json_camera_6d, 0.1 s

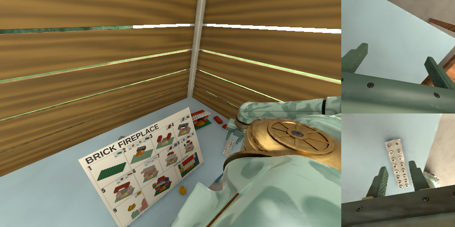R 341 146 628, 0 76 65, 83 36 -42, 41. L -383 314 92, -1 76 64, -66 48 -57, 110. Base. Head -48 40. Camera 1310, 0 -77 -64
{"right": {"position": [0.341, 0.146, 0.628], "rotation": [0.556, -0.539, 0.633, 0.831, 0.363, -0.421], "gripper": 0.041}, "left": {"position": [-0.383, 0.314, 0.092], "rotation": [0.748, 0.431, -0.505, -0.664, 0.479, -0.574], "gripper": 0.110}, "base": [0.000, 0.000, 0.000], "head": [-0.839, 0.699]}

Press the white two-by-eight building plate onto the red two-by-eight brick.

{"right": {"position": [0.342, 0.146, 0.629], "rotation": [0.559, -0.537, 0.632, 0.829, 0.367, -0.421], "gripper": 0.041}, "left": {"position": [-0.383, 0.315, 0.092], "rotation": [0.748, 0.431, -0.505, -0.664, 0.479, -0.574], "gripper": 0.110}, "base": [0.000, 0.000, 0.000], "head": [-0.839, 0.699]}
